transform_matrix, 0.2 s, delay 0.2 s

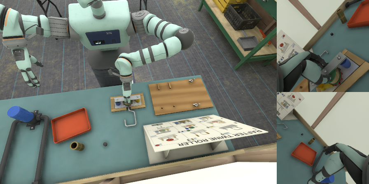R 449 -256 1096, 0 0 -100, 100 0 0, 81, tips 13 -10 103, 18 89 104, 3 90 105. L 507 85 886, 0 0 -100, -100 -1 0, 28, tips 12 -19 104, 20 -59 106, 6 -59 105. Base. Camera 821 86 1545, -46 9 -88, 16 99 2
right matrix: -0.001 1.000 -0.003 0.449 1.000 0.001 0.000 -0.256 0.000 -0.003 -1.000 1.096; gripper: 0.081; thumb: 0.013 -0.010 0.103; index: 0.018 0.089 0.104; middle: 0.003 0.090 0.105
left matrix: 0.008 -1.000 0.003 0.507 -1.000 -0.008 0.004 0.085 -0.004 -0.003 -1.000 0.886; gripper: 0.028; thumb: 0.012 -0.019 0.104; index: 0.020 -0.059 0.106; middle: 0.006 -0.059 0.105
base: 0.000 0.000 0.000

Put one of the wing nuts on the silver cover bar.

right matrix: -0.001 1.000 -0.002 0.449 1.000 0.000 -0.001 -0.255 -0.001 -0.002 -1.000 1.096
left matrix: 0.008 -1.000 0.003 0.507 -1.000 -0.008 0.004 0.084 -0.004 -0.003 -1.000 0.891; gripper: 0.030; thumb: 0.013 -0.018 0.104; index: 0.020 -0.061 0.106; middle: 0.005 -0.060 0.105
